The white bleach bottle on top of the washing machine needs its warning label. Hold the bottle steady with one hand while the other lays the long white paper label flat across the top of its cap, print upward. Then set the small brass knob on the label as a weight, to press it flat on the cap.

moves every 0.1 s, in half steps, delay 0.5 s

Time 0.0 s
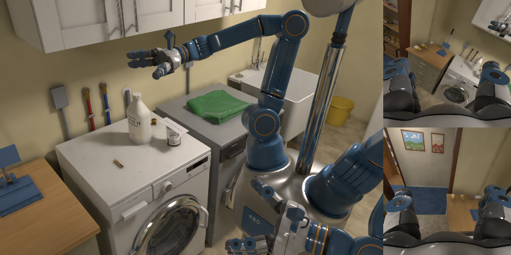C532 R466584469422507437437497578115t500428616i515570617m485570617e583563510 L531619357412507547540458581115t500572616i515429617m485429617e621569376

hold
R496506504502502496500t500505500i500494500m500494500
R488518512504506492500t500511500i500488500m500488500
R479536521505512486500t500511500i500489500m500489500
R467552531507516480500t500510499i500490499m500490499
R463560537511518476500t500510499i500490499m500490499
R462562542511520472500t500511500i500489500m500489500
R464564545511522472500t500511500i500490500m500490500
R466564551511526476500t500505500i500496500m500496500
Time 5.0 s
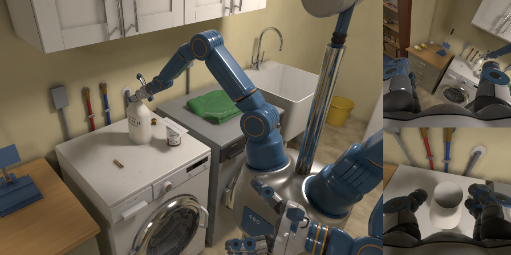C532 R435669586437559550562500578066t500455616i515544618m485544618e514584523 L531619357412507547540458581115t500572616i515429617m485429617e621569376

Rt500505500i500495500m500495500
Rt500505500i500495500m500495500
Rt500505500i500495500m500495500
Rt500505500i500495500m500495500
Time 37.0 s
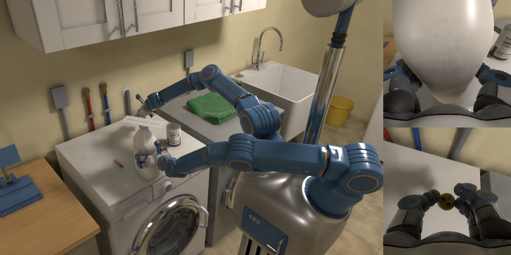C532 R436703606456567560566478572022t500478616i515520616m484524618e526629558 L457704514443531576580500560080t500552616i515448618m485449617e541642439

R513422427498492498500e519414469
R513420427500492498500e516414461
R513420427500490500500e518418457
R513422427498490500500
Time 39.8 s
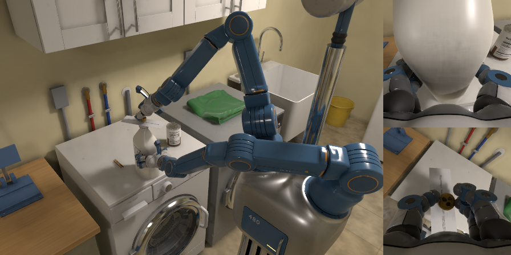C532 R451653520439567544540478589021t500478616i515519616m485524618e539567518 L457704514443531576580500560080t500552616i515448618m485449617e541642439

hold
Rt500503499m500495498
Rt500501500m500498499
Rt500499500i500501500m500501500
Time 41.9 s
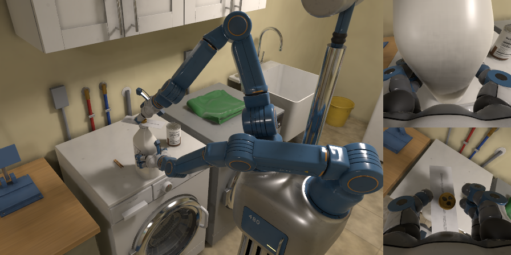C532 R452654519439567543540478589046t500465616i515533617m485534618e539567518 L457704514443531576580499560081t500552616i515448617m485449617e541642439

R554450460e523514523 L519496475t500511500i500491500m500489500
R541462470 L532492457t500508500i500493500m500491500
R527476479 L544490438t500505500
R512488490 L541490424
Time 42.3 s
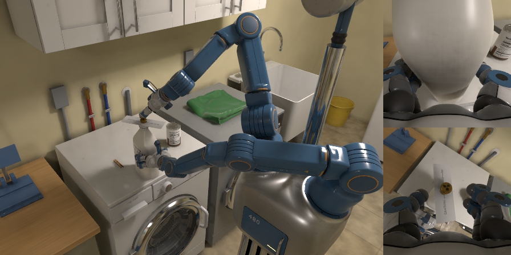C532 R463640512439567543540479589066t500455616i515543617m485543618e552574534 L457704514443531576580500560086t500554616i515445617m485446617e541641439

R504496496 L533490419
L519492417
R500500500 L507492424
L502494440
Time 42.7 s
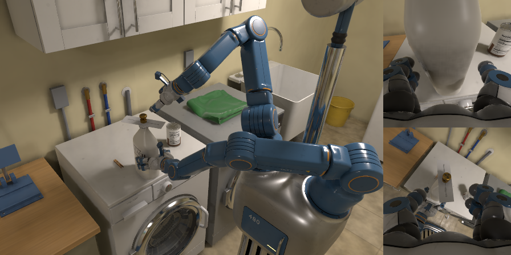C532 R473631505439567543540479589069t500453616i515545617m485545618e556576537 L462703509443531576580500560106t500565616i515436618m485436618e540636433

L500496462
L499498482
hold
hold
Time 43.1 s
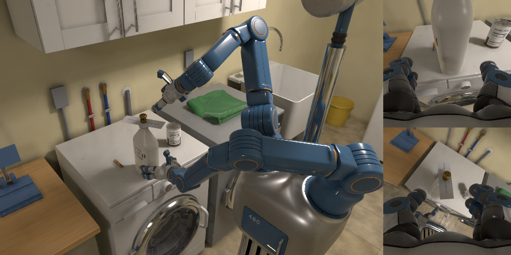C532 R474630504439567543540478589069t500453616i515545617m485545618e556576538 L469701489443531576580500560111t500568616i515434618m485434618e540625417

hold
hold
hold
hold
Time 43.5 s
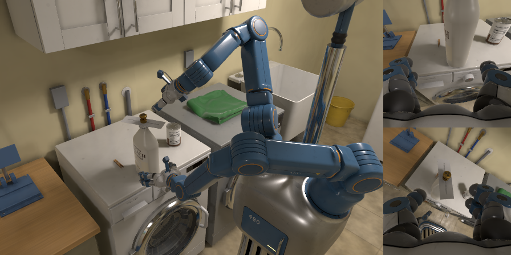C532 R474630504439567543540478589069t500453616i515545617m485545618e556576538 L469700482443531576580500560111t500568616i515434618m485434618e540624413

hold
hold
hold
hold
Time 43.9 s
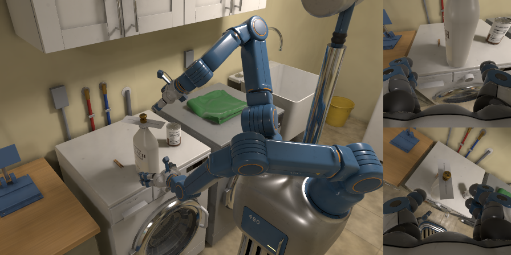C532 R474630504439567543540478589069t500453616i515545617m485545618e556576538 L469700482443531576580499560111t500568616i515434618m485434618e540624413

hold
hold
hold
hold
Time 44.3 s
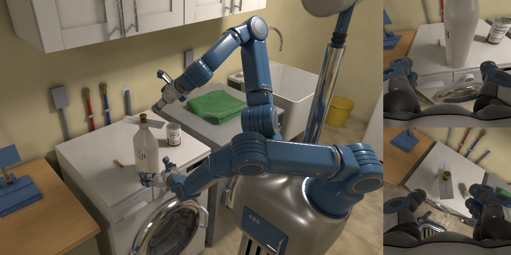C532 R474630504439567543540478589069t500453616i515545617m485545618e556576538 L469700482443531576580500560111t500568616i515434618m485434618e540624413

done
